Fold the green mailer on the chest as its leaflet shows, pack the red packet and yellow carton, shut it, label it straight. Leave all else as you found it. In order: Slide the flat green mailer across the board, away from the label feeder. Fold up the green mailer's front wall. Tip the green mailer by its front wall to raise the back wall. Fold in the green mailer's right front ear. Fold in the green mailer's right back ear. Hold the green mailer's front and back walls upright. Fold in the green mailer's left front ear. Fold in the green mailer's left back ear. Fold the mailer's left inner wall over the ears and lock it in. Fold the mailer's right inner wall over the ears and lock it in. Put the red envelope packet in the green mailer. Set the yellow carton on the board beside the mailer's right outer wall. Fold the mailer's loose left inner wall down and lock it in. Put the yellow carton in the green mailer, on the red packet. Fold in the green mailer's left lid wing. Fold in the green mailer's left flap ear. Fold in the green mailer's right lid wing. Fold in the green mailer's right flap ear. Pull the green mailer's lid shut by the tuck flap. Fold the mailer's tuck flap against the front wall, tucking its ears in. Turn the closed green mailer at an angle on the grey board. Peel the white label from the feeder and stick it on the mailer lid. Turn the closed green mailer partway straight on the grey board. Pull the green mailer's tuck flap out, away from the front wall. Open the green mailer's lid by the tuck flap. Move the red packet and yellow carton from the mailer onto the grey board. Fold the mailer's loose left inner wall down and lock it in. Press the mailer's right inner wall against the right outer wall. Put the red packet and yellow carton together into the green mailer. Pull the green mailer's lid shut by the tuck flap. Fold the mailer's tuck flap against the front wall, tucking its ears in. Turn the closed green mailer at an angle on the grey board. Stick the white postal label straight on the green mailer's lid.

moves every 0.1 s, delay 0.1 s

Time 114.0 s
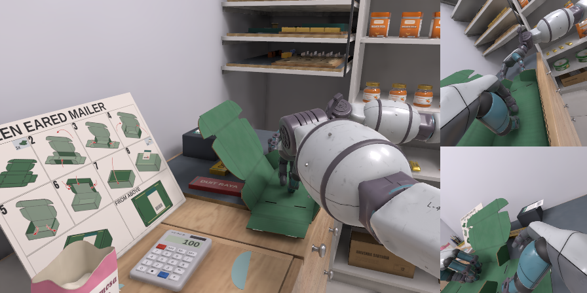C519 R556593513471544415405500532088t521504653i530613655m506613655e707578532 L548598467499597526503526403010t522456652i530426655m506426654e573556318

Rt500488500i500508500m500511500
Rt500489499i500506500m500511500 Lt498529504
Rt500490497i500510497m500511498
Rt500490496i500512495m500511496
Rt500490494i500513493m500511494
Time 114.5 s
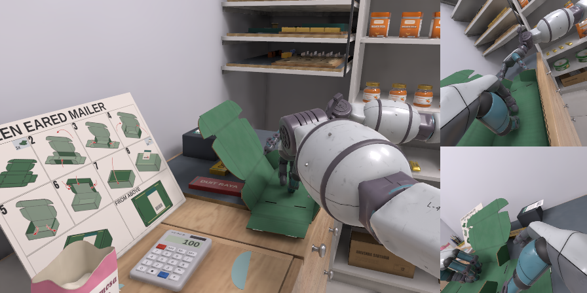C519 R556593513471544415405500532119t521485651i530628654m505630654e707578532 L548598467499597526503526403010t522456652i530426655m506426654e573556318

Rt500489494i500512493m500511494
Rt503489493i500512493m500511493
Rt501487493i500512492m500511492
R497503500500499500500t501498500i500495504m500495504 Lt498528504
R496506497500494500500t503505503i500495504m501495504
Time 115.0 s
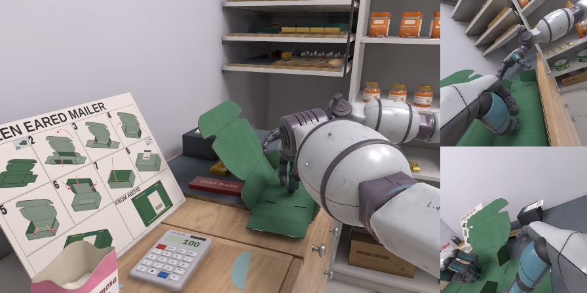C519 R556593513471544415405500532119t523468642i530647643m505647643e707578532 L548598467499597526503526403010t522456652i530426655m506426654e573556318

R495508494500490500500t499503501i500497502m501498502
R494509493500489499500t497498497i500506495m500506495
R494510493500489499500t495492494i500510492m500510492
R494510492500489499500t499490491i500511491m500510491
R493509490500490500500t501492492i500509491m500509491
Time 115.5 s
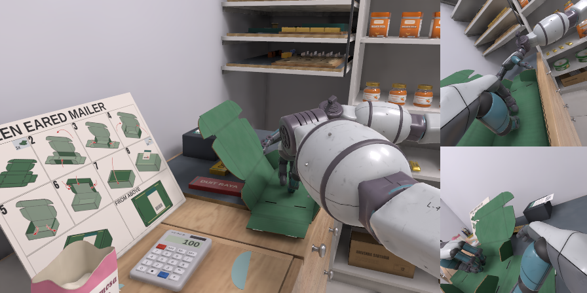C519 R555596509486544411401500515119t520467641i530648641m506649642e698578532 L548598467499597526503526403010t522456652i530426655m506426654e573556318

R491507483500494499500
R489504476i500503497
R488503472t500499498
R493503474500500500500t500499499
R508502479500501500500 Lt498527504
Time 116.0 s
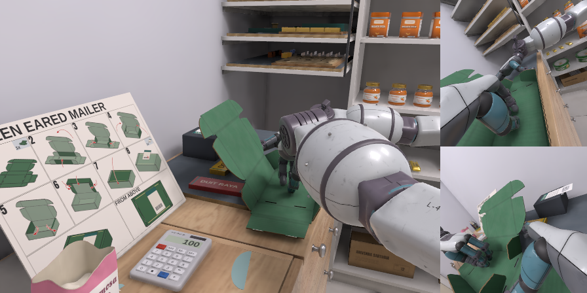C519 R552598498493544410400501508119t521460633i529656634m506656635e693580529 L548598467499597526503526403010t522456652i530426655m506426654e573556318

R519502484500504500500
R514503486500510500500
R502503486500516500500
R494502486500519500500i501499501
R493502487500517501500t501502502i500497503m500499502
